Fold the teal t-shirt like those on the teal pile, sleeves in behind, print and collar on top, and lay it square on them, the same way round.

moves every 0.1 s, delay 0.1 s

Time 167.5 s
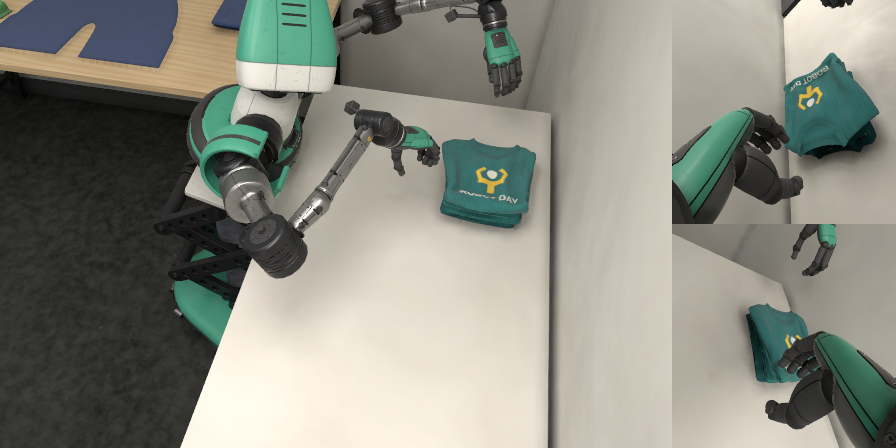C548 R539764533514599497579491560046t515516624i521578625m504577625r487578622l473580609e466740452 L598759599517598496489506599047t518483625i521420625m504422626r488422622l472420609e529749667

Lt547442468i505444476m500444491r496453491l493476492
L500500500t519435456i504456474m500447482r496448483l491469486
Lt489447462i502479484m501466481r496457477l492471483
Lt483469477i501494494m501485488
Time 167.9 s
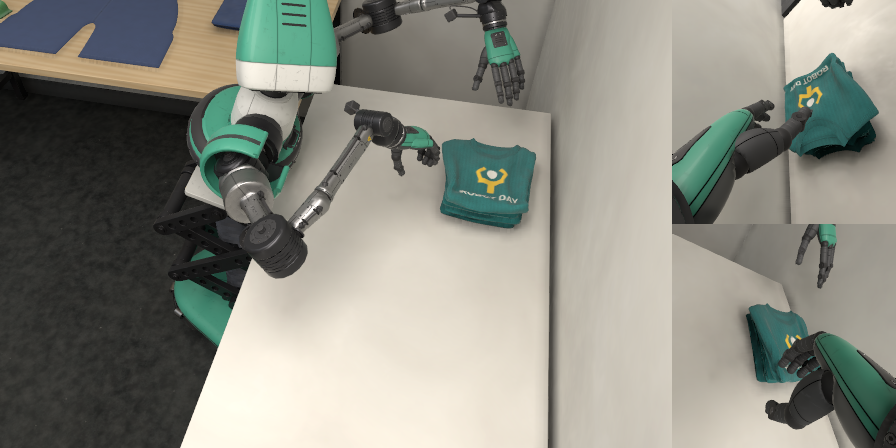C548 R539764533514599497579491560046t515516624i521578625m504577625r487578622l473580609e466740452 L598759599517598496489506599040t571416588i526361602m504361615r484371611l464392599e529749667

Lt491489492i501497496m500490490r499490491l498493493
Lt496497498m500493493l499498497
Lt498500501l499498497 B500501505
Lt498500501l499496496 B500503519
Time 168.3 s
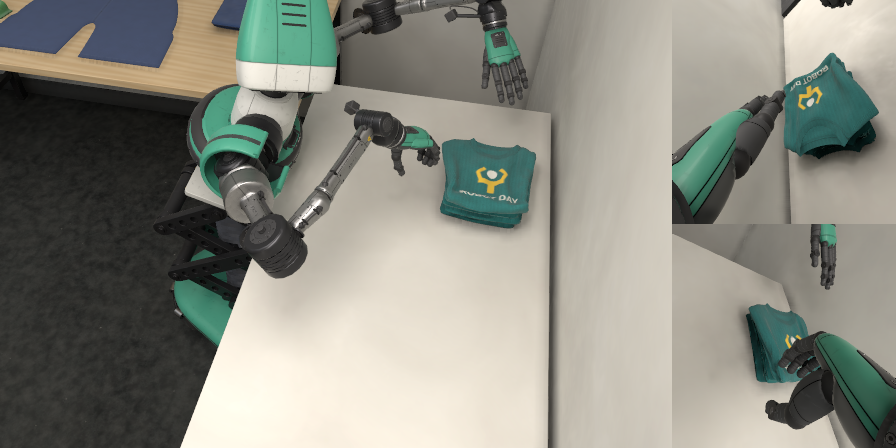C548 R539764533514599498579491560046t515516624i521578625m504577625r487578622l473580609e466740453 L598759599517598496489506599029t556396574i527357597m504347602r482355598l461380588e528749668

B500505536
B500506545
B500506543
B500504530
